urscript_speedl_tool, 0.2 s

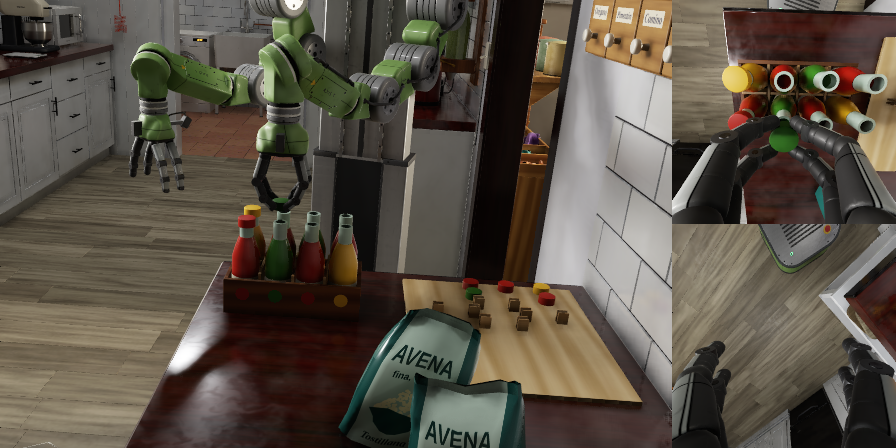R -385 441 1499, 0 100 0, 69 0 -73, 126, tips 18 -74 147, 18 74 147, -18 74 147, -18 -74 147. L -80 385 1203, 0 100 0, 100 0 -4, 10, tips 18 14 147, 18 -12 147, -18 -14 146, -18 13 146. Base. Camera 604, 2 33 94, 100 -6 0

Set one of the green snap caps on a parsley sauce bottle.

speedl(in_tool([0.000, 0.000, 0.000, 0.00, 0.00, 0.00]), a=5) # right
rq_move(0) # right
set_thumb([0.000, 0.000, 0.000]) # right
set_index([0.000, 0.000, 0.000]) # right
set_middle([0.000, 0.000, 0.000]) # right
set_ring([0.000, 0.000, 0.000]) # right
speedl(in_tool([-0.003, 0.001, 0.079, 0.01, -0.03, 0.00]), a=5) # left
rq_move(255) # left
set_thumb([0.000, 0.000, 0.000]) # left
set_index([0.000, 0.000, 0.000]) # left
set_middle([0.000, 0.000, 0.000]) # left
set_ring([0.000, 0.000, 0.000]) # left
set_base([0.000, 0.000, 0.00])
